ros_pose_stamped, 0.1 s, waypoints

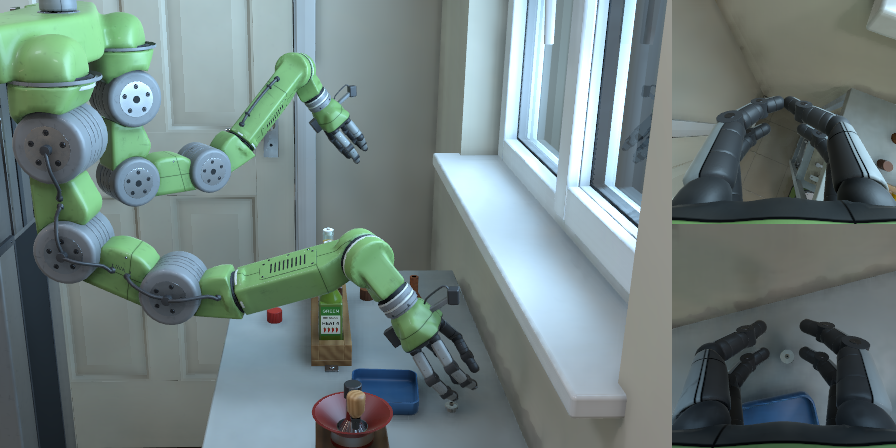R 704 -264 57, 63 -14 -76, -22 -98 0, 36, tips 19 -26 146, 18 26 147, -18 26 147, -18 -26 147. L 549 508 239, 56 24 -79, 39 -92 0, 0, tips 18 6 145, 18 -7 145, -18 -24 147, -18 24 147. Base. Camera 504 -1448 719, 0 95 -32, 100 0 1
right_pose: {position: {x: 0.7038, y: -0.2638, z: 0.0570}, orientation: {x: 0.933, y: -0.102, z: 0.342, w: 0.039}}
right_gripper: {position: 0.0360}
right_thumb: {thumb_x: 0.0186, thumb_y: -0.0264, thumb_z: 0.1464}
right_index: {index_x: 0.0184, index_y: 0.0256, index_z: 0.1468}
right_middle: {middle_x: -0.0184, middle_y: 0.0262, middle_z: 0.1466}
right_ring: {ring_x: -0.0184, ring_y: -0.0263, ring_z: 0.1467}
left_pose: {position: {x: 0.5495, y: 0.5084, z: 0.2391}, orientation: {x: -0.928, y: -0.187, z: -0.317, w: 0.064}}
left_gripper: {position: 0.0000}
left_thumb: {thumb_x: 0.0184, thumb_y: 0.0060, thumb_z: 0.1454}
left_index: {index_x: 0.0184, index_y: -0.0072, index_z: 0.1452}
left_middle: {middle_x: -0.0184, middle_y: -0.0242, middle_z: 0.1467}
left_ring: {ring_x: -0.0184, ring_y: 0.0243, ring_z: 0.1467}
base: {forward: 0.0000, left: 0.0000, turn_left: 0.000}

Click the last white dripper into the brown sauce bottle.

right_pose: {position: {x: 0.7000, y: -0.2675, z: 0.0318}, orientation: {x: 0.934, y: -0.105, z: 0.339, w: 0.039}}
right_gripper: {position: 0.0367}
right_thumb: {thumb_x: 0.0187, thumb_y: -0.0258, thumb_z: 0.1464}
right_index: {index_x: 0.0184, index_y: 0.0258, index_z: 0.1470}
right_middle: {middle_x: -0.0184, middle_y: 0.0269, middle_z: 0.1467}
right_ring: {ring_x: -0.0184, ring_y: -0.0262, ring_z: 0.1467}
left_pose: {position: {x: 0.5499, y: 0.5084, z: 0.2388}, orientation: {x: -0.928, y: -0.185, z: -0.317, w: 0.064}}
left_gripper: {position: 0.0007}
left_thumb: {thumb_x: 0.0186, thumb_y: 0.0037, thumb_z: 0.1443}
left_index: {index_x: 0.0184, index_y: -0.0047, index_z: 0.1440}
left_middle: {middle_x: -0.0184, middle_y: -0.0235, middle_z: 0.1468}
left_ring: {ring_x: -0.0184, ring_y: 0.0239, ring_z: 0.1464}
base: {forward: 0.0005, left: 0.0004, turn_left: 0.001}
